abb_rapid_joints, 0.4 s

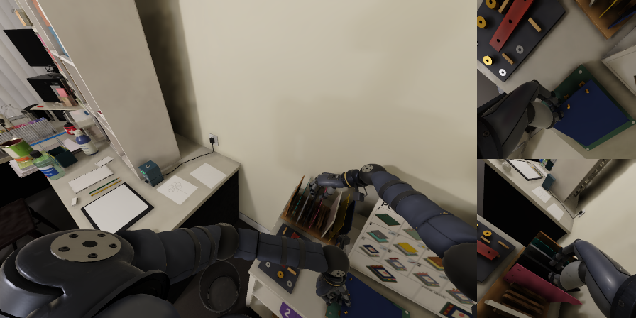R joints 75 12 -88 36 122 -59 -76, 674 -53 173, 4 6 -100, 11 99 7, 13, tips 15 33 124, 24 61 126, 6 61 126, -10 40 66, -21 39 59. L joints 39 -5 -75 73 46 -74 147, 383 -212 51, -19 -80 -57, -14 -56 82, 0, tips 15 -39 124, 24 -54 126, 7 -53 127, -10 -43 56, -22 -42 51. Torso joints 798. Base. Camera 125 41 740, 67 37 -64, 48 -88 0
T_ROB_R: MoveAbsJ [74.8,12.1,-88.3,35.5,122.4,-59.0,-75.8], vmax, fine, tool0;
T_ROB_R: g_MoveTo 12.7;
T_ROB_R: Set_thumb [14.9,33.0,124.4];
T_ROB_R: Set_index [24.0,60.6,125.7];
T_ROB_R: Set_middle [6.2,60.9,125.6];
T_ROB_R: Set_ring [-9.8,40.3,65.9];
T_ROB_R: Set_little [-21.1,39.1,59.5];
T_ROB_L: MoveAbsJ [39.0,-4.7,-75.4,73.5,46.0,-74.0,146.5], vmax, fine, tool0;
T_ROB_L: g_MoveTo 0.0;
T_ROB_L: Set_thumb [15.2,-39.3,123.9];
T_ROB_L: Set_index [24.2,-53.9,126.1];
T_ROB_L: Set_middle [6.7,-53.0,126.7];
T_ROB_L: Set_ring [-10.4,-43.2,55.7];
T_ROB_L: Set_little [-22.3,-42.1,50.9];
Set_torso [798.0];
Set_base [0.0,0.0,0.0];

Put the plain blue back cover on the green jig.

T_ROB_R: MoveAbsJ [73.2,10.7,-87.9,32.6,122.6,-58.6,-78.6], vmax, fine, tool0;
T_ROB_R: g_MoveTo 1.7;
T_ROB_R: Set_thumb [14.9,37.5,124.4];
T_ROB_R: Set_index [24.0,53.7,125.8];
T_ROB_R: Set_middle [6.2,54.5,125.6];
T_ROB_R: Set_ring [-9.9,40.4,65.7];
T_ROB_R: Set_little [-21.1,39.3,59.8];
T_ROB_L: MoveAbsJ [43.0,-4.9,-80.4,72.8,49.3,-73.8,150.1], vmax, fine, tool0;
T_ROB_L: g_MoveTo 11.0;
T_ROB_L: Set_thumb [15.2,-30.9,124.0];
T_ROB_L: Set_index [24.3,-61.8,125.4];
T_ROB_L: Set_middle [6.7,-62.1,126.2];
T_ROB_L: Set_ring [-10.5,-42.4,57.6];
T_ROB_L: Set_little [-21.6,-41.1,52.3];
